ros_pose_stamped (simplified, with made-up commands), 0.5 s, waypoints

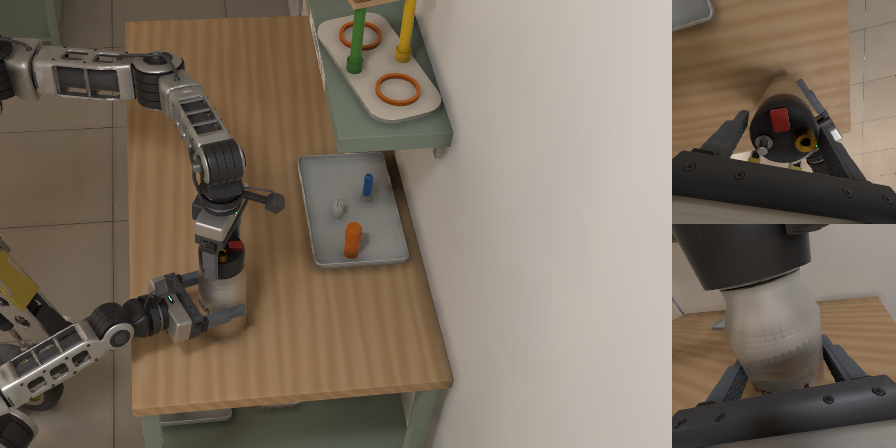R 544 81 78, 62 77 -17, 78 -63 0, 81. L 542 78 189, 0 0 -100, 4 -100 0, 85. Camera 998 -905 1475, -18 64 -74, 94 34 7
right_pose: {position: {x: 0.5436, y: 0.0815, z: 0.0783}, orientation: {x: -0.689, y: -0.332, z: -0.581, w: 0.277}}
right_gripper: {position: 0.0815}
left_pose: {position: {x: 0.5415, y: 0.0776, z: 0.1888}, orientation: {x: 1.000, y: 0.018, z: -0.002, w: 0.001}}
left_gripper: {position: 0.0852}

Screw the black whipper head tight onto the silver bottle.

right_pose: {position: {x: 0.5436, y: 0.0815, z: 0.0783}, orientation: {x: -0.691, y: -0.332, z: -0.580, w: 0.277}}
right_gripper: {position: 0.0713}
left_pose: {position: {x: 0.5415, y: 0.0775, z: 0.1888}, orientation: {x: 0.848, y: 0.530, z: -0.001, w: 0.003}}
